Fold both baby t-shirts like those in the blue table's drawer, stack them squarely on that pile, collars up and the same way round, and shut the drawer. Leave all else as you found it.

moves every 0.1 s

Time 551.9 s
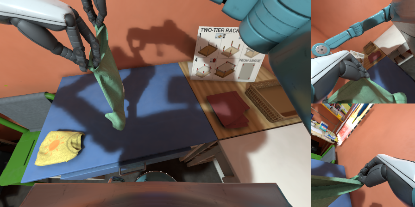C554 R454535356470594516417466545000t514544622i521551625m504553624e549513303 L464535302520598506406521472000t510451622i520463620m505444628e373523266 E500555

hold
hold
hold
hold
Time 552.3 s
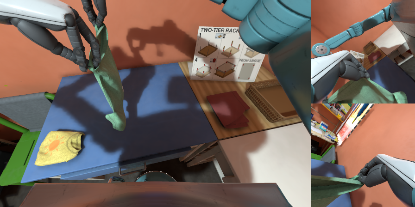C554 R454535356470594516417466545000t514544622i521551625m504553624e549513303 L464535302520598506406521472000t510451622i520463620m505444628e373523266 E500555

hold
hold
hold
hold
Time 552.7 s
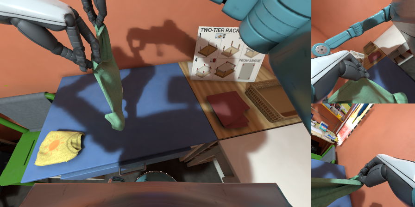C554 R454535356470594516417466545000t514544622i521551625m504553624e549513303 L464535302520598506406521472000t510451622i520463620m505444628e373523266 E500555

hold
hold
hold
hold
hold
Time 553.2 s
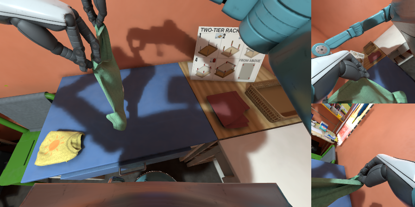C554 R454535356470594516417466545000t514544622i521551625m504553624e549513303 L464535302520598506406521472000t510451622i520463620m505444628e373523266 E500555

hold
hold
hold
hold
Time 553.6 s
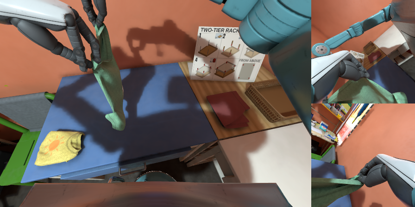C554 R454535356470594516417466545000t514544622i521551625m504553624e549513303 L464535302520598506406521472000t510451622i520463620m505444628e373523266 E500555

R484504496501499503500 L484504496500501501500
R468509491503498506500 L467508492500502501500
R458511488504498507500 L458510489500502501500
R459510488504499507500 L458510489499503502500
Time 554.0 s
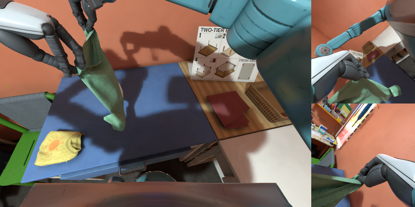C554 R443538354464591519419459542000t514544622i521551625m504553624e543515302 L454537299519598506406520474000t510451622i520463620m505444628e368527257 E500555

R461510489504499508500e476507495 L460510490499503502500
R465511491503498507500e477509494 L465511491499502502500
R487513496501499502500 L487513496499501503500
R513515502499501497500 L514514502499501503500
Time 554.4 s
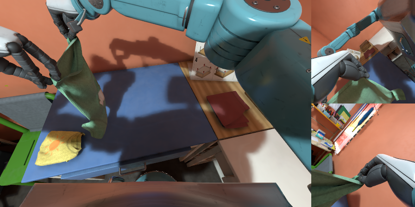C554 R430542350457588521422452539000t514544622i521551625m504553624e536519301 L441543296517598504404517476000t510451622i520463620m505444628e365530245 E500555

R529516507498502495500 L530515507499501504500
R531515507497502495500 L532516507499500504500
R529516505497501494500 L530516505499500503500e508495528
R528516505497501494500 L530516504499499502500
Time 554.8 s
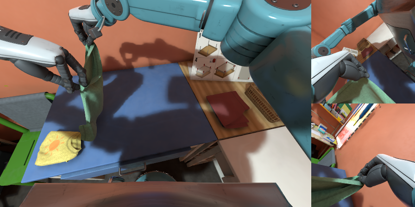C554 R442549353464591519419459543000t514544622i521551625m504553625e545519304 L453549298512599502403512477000t510451622i520463620m505444628e368529257 E500555

R529518506497502496500 L531518505500498503500
R530521506498503497500e525511506 L531521506500496503500
R529522505499503498500e526511505 L530522506500495502500
R529523505499503498500e526509503 L529522505499495501500
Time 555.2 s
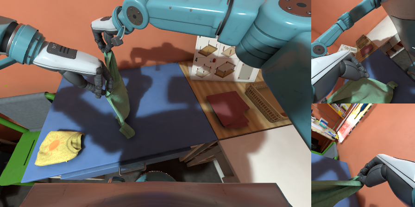C554 R454557355469593518419464547000t514544622i521551625m504553625e555522306 L465557301507600502404508472000t510451622i520463620m505444628e373528269 E500555

R529522505498503498500e523506502 L530522504499495502500
R529523505498503497500 L530522505500495502500
R530523506498503497500 L530522506500495502500
R529523506499503497500 L529523505500495502500e524501528
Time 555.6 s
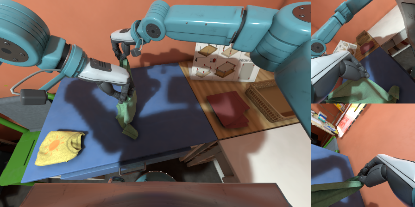C554 R466567357473595517420468551000t514544622i521551625m504553625e565525306 L477566303504600501406504465000t510451622i520463620m505444628e382529281 E500555

R528525505499502498500 L528525505500494501500e525505526
R527528505499502498500 L527528506500494500500e523509523
R526530506499502498500 L526530506500493500500
R526530506499502498500 L526530505501493500500
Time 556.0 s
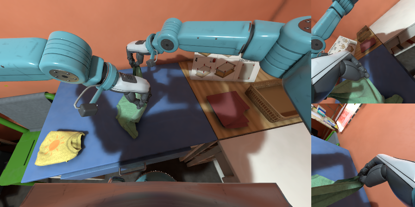C554 R477576359475595517421470554000t514544622i521551625m504553625e573530306 L488576305503600501409503459000t510451622i520463620m505444629e392532291 E500555

R526530506498502499500 L526530505501492500500
R526530505498502499500 L527530506500492499500
R526530506499502498500e513511497 L526530506500493499500
R526530506e513510496 L526530506501493500500
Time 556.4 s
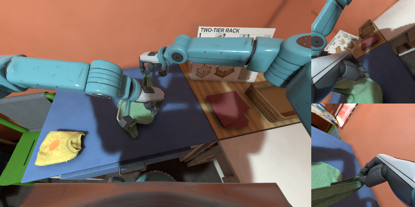C554 R489591361478596516422473557000t514544622i521551625m504553625e579536304 L500590307503600501415503448000t510451622i520463620m505443629e404541299 E500555

R525531505499501498500 L525530505501491500500
R524532505498501498500 L524531504501490499500
R523532505498500498500 L523532504501490498500
R523532506499500498500 L523532505502490498500
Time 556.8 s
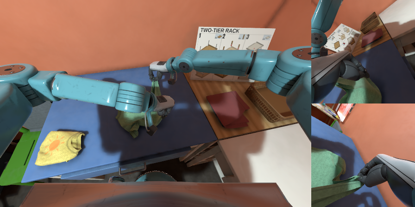C554 R499604363481597514422476558000t514544622i521551625m504553625e583542303 L510604309504600502422504437000t510451622i520463620m505443629e416552302 E500555

R524532506499500498500 L523532505502489499500e529526501
R523531505499500498500 L523532504502489499500
R522529505499500498500 L522529504502489499500
R521527505498500498500 L521527504502488498500
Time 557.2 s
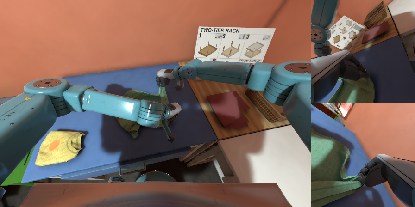C554 R509617365483598512421479558000t514544622i521551625m504553625e586550300 L520617311505600505433507426000t510450622i520463620m505443629e428563301 E500555

R520525505498500498500 L520525504502488498500
R519523504499500498500 L519524503502489499500
R512515503 L512515502502493499500
R505506501
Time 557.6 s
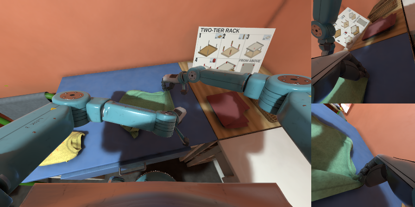C554 R516626367485598510421482558000t514544622i521551625m504553625e586557298 L527625312506600508445510417000t510450622i520463620m505443629e438571298 E500555

hold
hold
hold
L501501500t508476487i499509495m500517490
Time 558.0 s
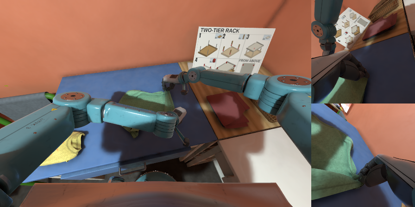C554 R516626367486598510421482558000t514544622i521551625m504553625e586557298 L527626312506599509445511417000t510450622i520463620m505443629e438572298 E500555

L501501499t507488494i500500499m500513493
L502501499t506507501i501485504m500502496
L502501499t505509503i501487504m501504497e503498502
L502501499t506516503i502481505m501500496
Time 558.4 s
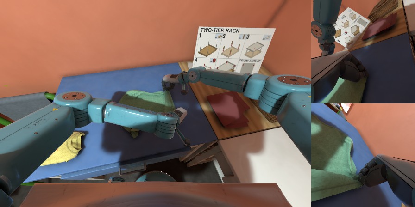C554 R516626367486598511421482558000t514544622i521551625m504553625e586557298 L528626312506599509445511417000t510450621i520459620m504442627e439571298 E500555

L502500499t507525504i501482504m501494497
L505492498t508533503i501478504m501489496
L508484498t506524502i501482503m500490499
L511479499t500505500i500490501m500495501
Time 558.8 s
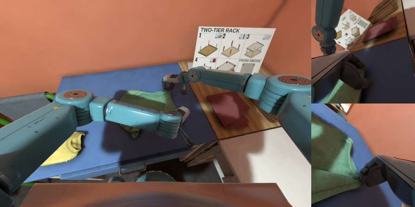C554 R516625367486598511421482558000t514544622i521551625m504553625e586557298 L530623311506599509445511417029t518479624i521437625m505432624e441570299 E500555

R500500500500501500500 L507479500t498497500i500494501m500498502
R500500501500504500500e500491502 L488478506500501500500t498496500i500496500
R500500501501507500500 L466478514500503500500i500498500e463480507
R500500501501509501500 L454478518500504500500e449477505
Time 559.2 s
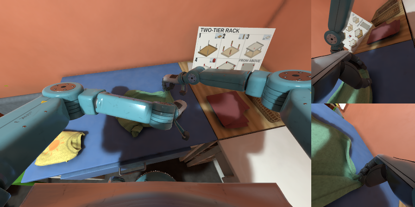C554 R516626367486598512424482562000t514544622i521551625m504553625e586554299 L525614314506599509444511418031t516477624i521431625m505430626e435565301 E500555

R500500500501510501500 L452478518499504500500e448477501
R501500500501510501500 L453478518499504500500e448477496
R500500500500510502500 L453479519500504500500t500502500i500498500m500498500e450477492
R500501500500509501500 L454488521500504501500
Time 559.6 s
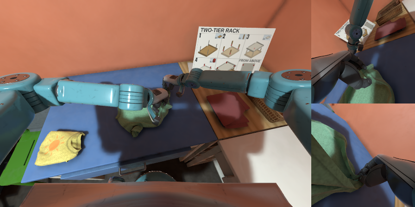C554 R516626367486598515434480572000t514544622i521552625m504553625e588553299 L506605322507599508439511422031t515477624i521430625m505430626e413555300 E500555

R500501501501509500500 L454497524499504501500
R500500501501509500500 L454501526499503500500
R501500501501509501500 L454501526500503500500
R501500500501509501500 L454502526500503500500e469485481
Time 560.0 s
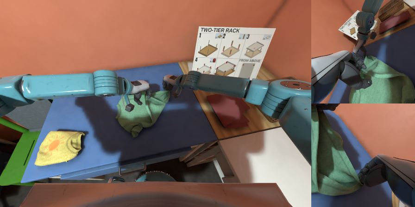C554 R517625368487598518445478580000t514544622i521552625m504553625e589559296 L484604333507599507434510425034t515478624i521429625m505428626e397550292 E500555

R501500501501509500500 L455502526500503501500e473484482
R500500501501509500500 L454502526500503501500e477485483
R500500501501509500500 L454502525499504500500
R500501500500509500500 L454502526499504500500
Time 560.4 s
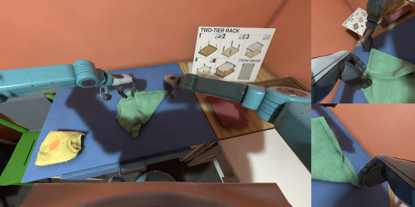C554 R517626368490597520456477587000t514544622i521552625m504553625e589564295 L465605344507600506431509429035t515478624i521429625m505428626e387544285 E500555

R500500501501508500500 L455502526500503500500
R500500500501508500500 L454502525500503501500
R500500501501509501500 L454502525500504501500
R499500501500509501500 L454501526500504500500
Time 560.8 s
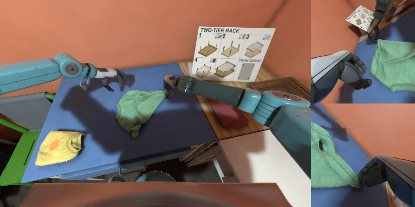C554 R517626369492597522467476591000t514544622i521552625m504553625e587567294 L446606355507600506427509432035t515478624i521429625m505428626e383543282 E500555

R499500501500508500500 L458502524500503500500
R500500500501505500500 L473501515
hold
L500500500
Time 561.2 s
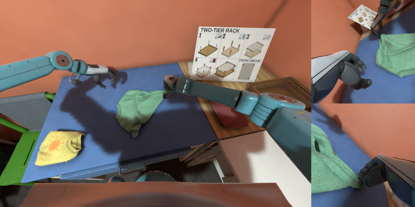C554 R517626369493597523472476593000t514544622i521552625m504553625e586569293 L437606360507600505426509433035t515478624i521429625m505428626e383545281 E500555

hold
hold
L515506495501507498500t500501500i500499500m500499500
L531512489502513496500
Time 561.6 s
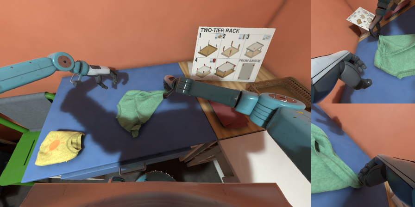C554 R517626369493597523472476593000t514544622i521552625m504553625e586569293 L441608359509599506422511438035t515479624i521428625m505428626e383546281 E500555

L539515486503515496500e509512507
L539514487503515495500e510512507
L539515486503515495500
L539516487503515495500
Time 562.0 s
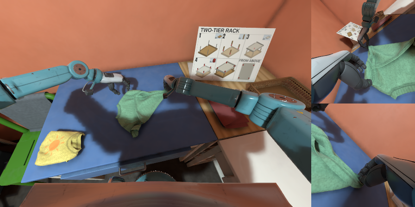C554 R517626369493597523472476593000t514544622i521552625m504553625e586569293 L458614353517598507412518457036t515479624i521428625m505427626e387551284 E500555

L539515487503515495500
L536516487502514495500
L523523492501509497500
L509529497t500498500i500502500m500503500
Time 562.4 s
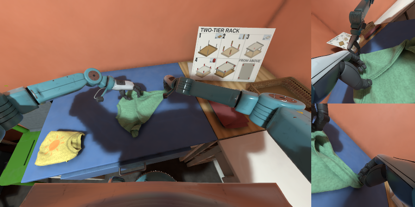C554 R517626369493597523472476593000t514544622i521552625m504553625e586569293 L470622349523597506407524472036t515479624i521428625m505427626e394560287 E500555

L503521500t500495499m500502499
L504509501t500498500m500503500
L505501501t500496499i500502499m500502499
L505501501t501484496i499510497m500506498
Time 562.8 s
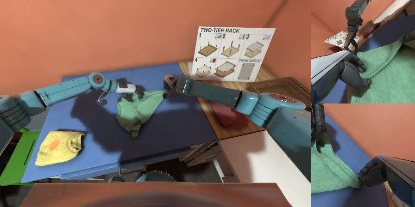C554 R517626369493597523472476593000t514544622i521552625m504553625e586569293 L472626349523597506407524472028t515474624i521431625m505431625e397564287 E500555

L505501501t502472491i499518495m500510497e503497504
L505501501t503471489i499519494m500510497
L505501501i500514496m500509498
L505501501t502485493i500513496m500507498
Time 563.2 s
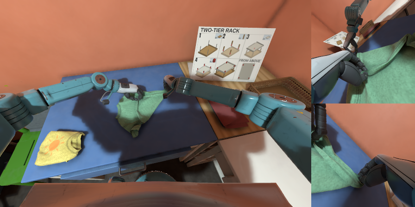C554 R517626369493597523472476593000t514544622i521552625m504553625e586569293 L474627349523597507407524472000t517456619i521442622m505441622e398563289 E500555

Lm500506499
Lt501486495i499512496
Lt501491497i499510497m500503500
Lt502482492i498516494m500506498
Lt502480491i498518493m500508498
